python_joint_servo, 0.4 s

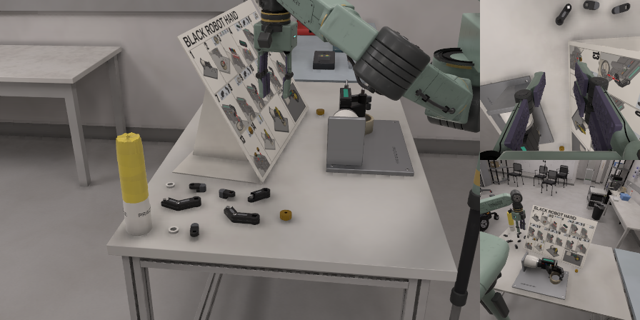R joints -61 113 64 108 59 105 -133, 626 1 241, 0 -1 -100, 98 -22 0, 38. Torso joints 620. Base. Camera 512 1155 609, 15 -89 -43, -99 -16 -2
arm.servo_j([-1.071, 1.976, 1.118, 1.881, 1.026, 1.829, -2.329])
arm.gripper.move(0.038)
torso.move(0.620)
base.move(0.000, 0.000, 0.000)

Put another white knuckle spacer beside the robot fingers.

arm.servo_j([-1.044, 1.921, 1.189, 1.801, 1.124, 1.830, -2.147])
